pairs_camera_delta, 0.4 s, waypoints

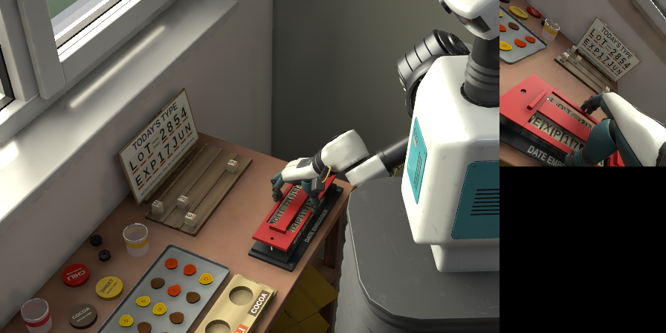R 109 83 1718, 1 73 68, -88 -32 35, 80, tips 15 -1 125, 23 94 126, 6 95 125, -10 42 56, -22 42 51. Base. Camera 1275, -1 -74 -67

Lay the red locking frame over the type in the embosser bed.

position x=+0 y=+4 z=+4 rotation rx=+0.0 ry=-0.3 rz=-0.3 grip=-15 thumb thumb_x=+0 thumb_y=+27 thumb_z=+0 index index_x=-1 index_y=-13 index_z=+1 middle middle_x=+0 middle_y=-13 middle_z=+0 ring ring_x=+0 ring_y=+1 ring_z=+0 little little_x=+0 little_y=+0 little_z=+0 | base forward=+0 left=+0 turn_left=+0.0
